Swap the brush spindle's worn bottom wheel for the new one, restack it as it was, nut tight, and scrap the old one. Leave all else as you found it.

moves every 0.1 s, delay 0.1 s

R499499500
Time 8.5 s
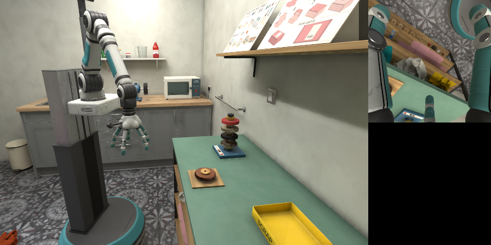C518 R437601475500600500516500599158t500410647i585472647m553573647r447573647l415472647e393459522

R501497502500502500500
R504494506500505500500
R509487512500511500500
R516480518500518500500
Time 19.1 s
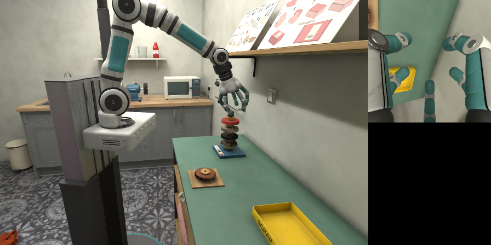C518 R563558490539591511579473444073t500448647i540487647m524533647r476533647l460487647e449457463

R495507544510533510500t500511500i496501500m497496500r503496500l504501500
R495508548509534511500t500508500
R496508550509536511500t500507497i489503496m493491496r507491496l511503496
R496509551508537511500t500502500i499500500m500500499r500500499l501500500
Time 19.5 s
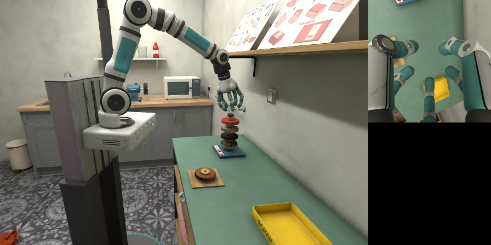C518 R562561506531595508551491415058t500460647i533489647m521528647r479528647l467489647e457460470

R495509552507537511500t500501500i499500500m500500499r500500499l501500500
R495509552506537510500t500507499i494502498m496495498r504495498l506502498
R495509552504538510500t500501500i503499500m501502501r499502501l497499500
R495509552503538510500t500501501
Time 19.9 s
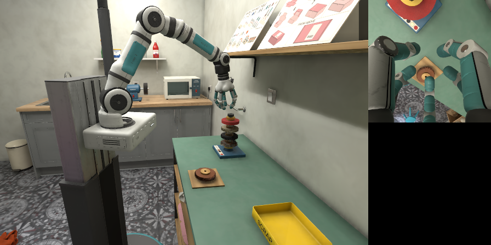C518 R559566531516599504493505400048t500465646i529490646m518525645r482525645l471490646e467466481

R495508549502535509500t500498501
R496507543501531507500m502502501r498502501
R496505534500525506500
R497503522500517504500
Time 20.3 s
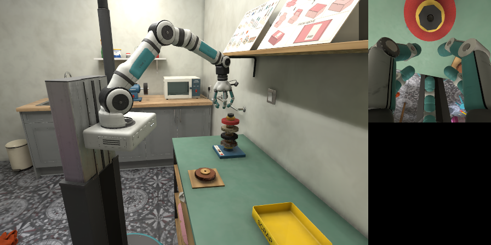C518 R558570552504600501445503417051t500466647i532489646m519527646r481527646l468489646e476477493

R498501511501509502500
R498500503501504500500
hold
hold
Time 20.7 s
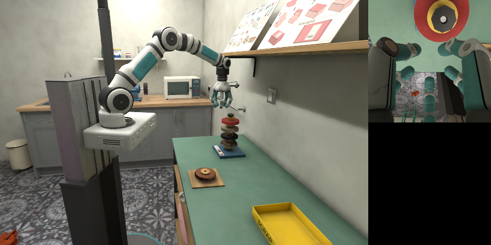C518 R557571559500600500431500427051t500466647i532489646m520527647r480527647l468489646e479481498

hold
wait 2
R499498499
hold
hold
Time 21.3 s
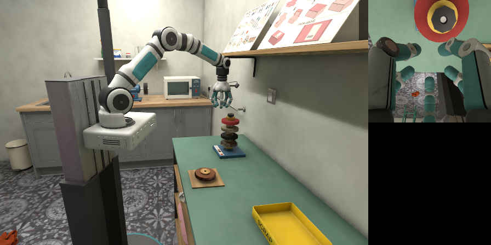C518 R557571559501600500431501427051t500466647i532489646m520527647r480527647l468489646e479481498

hold
R503500498
R508503497
R516507495
R523511494
